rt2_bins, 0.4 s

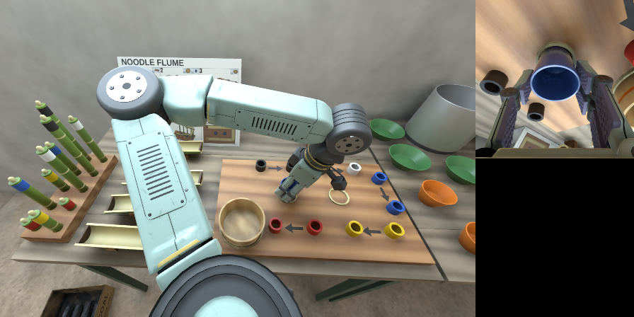R 515 -196 63, 19 16 -97, -71 71 -2, 52. Base. Head -8 48. Camera 234 -11 518, 66 -9 -74, -14 -99 0

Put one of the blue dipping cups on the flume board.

0 128 128 128 128 128 128 102 128 128 128 128 128
